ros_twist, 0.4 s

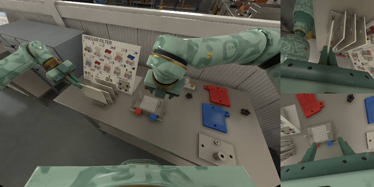R 378 -85 210, 32 -13 -94, -37 -93 0, 66. L 470 304 156, -28 -65 -71, 93 -38 -1, 4. Base. Head 0 52. Camera 144 0 510, 61 0 -79, 0 -100 0

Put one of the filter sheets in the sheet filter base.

right_twist: {linear: {x: 0.000, y: 0.000, z: 0.000}, angular: {x: 0.00, y: 0.00, z: 0.00}}
right_gripper: {position: 0.066}
left_twist: {linear: {x: -0.053, y: -0.093, z: 0.142}, angular: {x: -0.25, y: -0.30, z: -0.06}}
left_gripper: {position: 0.000}
cmd_vel: {linear: {x: 0.000, y: 0.000}, angular: {z: 0.000}}
head: {pan: 0.00, tilt: 0.00}
